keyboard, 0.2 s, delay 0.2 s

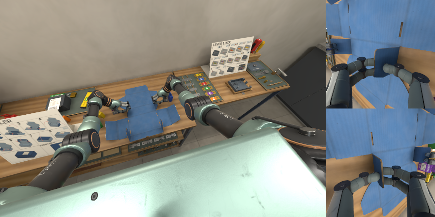R -57 719 480, -53 82 -20, -79 -57 -22, 0, tips 0 -10 128, 12 8 129, -12 8 129. L -269 718 416, 56 82 12, -78 57 -27, 10, tips 0 13 128, 12 -14 131, -12 -14 131. Base. Camera 770, 0 86 51, 100 0 0

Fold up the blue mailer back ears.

R> z11 thumb 0 -5 1 index 0 5 0 middle 0 4 0 L> z6 thumb 0 1 0 index 0 -1 0 middle 0 -1 0
